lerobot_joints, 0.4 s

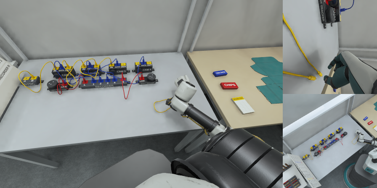R joints -16 44 115 -11 -70 19, 375 -516 833, -8 -68 -73, 99 -12 1, 12, tips 15 28 124, 16 66 125, 6 44 74, -10 40 66, -21 39 60. Torso joints 310. Base. Head -29 50. Camera 87 -42 1402, 52 -31 -80, -48 -88 3
{"j1.pos": -15.5, "j2.pos": 44.4, "j3.pos": 114.5, "j4.pos": -10.9, "j5.pos": -69.7, "j6.pos": 19.1, "grip.pos": 13, "thumb_x.pos": 15.2, "thumb_y.pos": 27.7, "thumb_z.pos": 124.2, "index_x.pos": 15.7, "index_y.pos": 65.8, "index_z.pos": 125.0, "middle_x.pos": 6.3, "middle_y.pos": 43.8, "middle_z.pos": 74.1, "ring_x.pos": -9.6, "ring_y.pos": 40.1, "ring_z.pos": 65.9, "little_x.pos": -21.4, "little_y.pos": 39.0, "little_z.pos": 59.9, "t1.pos": 310.3, "forward.pos": 0.0, "left.pos": 0.0, "turn_left.pos": 0.0, "pan.pos": -28.6, "tilt.pos": 49.7}

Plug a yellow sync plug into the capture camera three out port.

{"j1.pos": -17.8, "j2.pos": 40.0, "j3.pos": 105.4, "j4.pos": -25.6, "j5.pos": -57.0, "j6.pos": 16.6, "grip.pos": 13, "thumb_x.pos": 15.4, "thumb_y.pos": 27.3, "thumb_z.pos": 124.2, "index_x.pos": 15.5, "index_y.pos": 66.2, "index_z.pos": 125.0, "middle_x.pos": 6.2, "middle_y.pos": 43.7, "middle_z.pos": 73.8, "ring_x.pos": -9.6, "ring_y.pos": 40.1, "ring_z.pos": 66.0, "little_x.pos": -21.2, "little_y.pos": 39.0, "little_z.pos": 60.0, "t1.pos": 310.3, "forward.pos": 0.0, "left.pos": -0.2, "turn_left.pos": 0.0, "pan.pos": -28.6, "tilt.pos": 49.7}
